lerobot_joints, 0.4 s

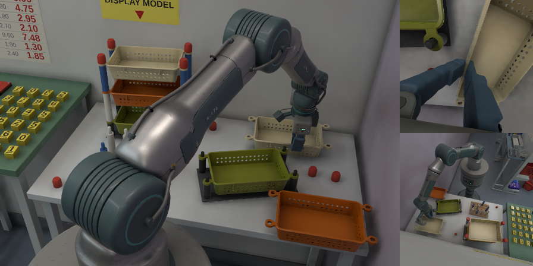R joints 11 65 66 5 42 59, 742 -128 44, 12 4 -99, 95 28 13, 5. Torso joints 253. Base. Camera -328 -318 849, 73 35 -59, 45 -89 1
{"j1.pos": 11.3, "j2.pos": 65.3, "j3.pos": 66.3, "j4.pos": 5.1, "j5.pos": 41.8, "j6.pos": 58.7, "grip.pos": 5, "t1.pos": 252.9, "forward.pos": 0.0, "left.pos": 0.0, "turn_left.pos": 0.0}

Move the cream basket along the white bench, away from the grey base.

{"j1.pos": 13.4, "j2.pos": 66.2, "j3.pos": 61.5, "j4.pos": 4.9, "j5.pos": 46.0, "j6.pos": 57.9, "grip.pos": 0, "t1.pos": 252.8, "forward.pos": 0.0, "left.pos": 0.0, "turn_left.pos": 0.0}
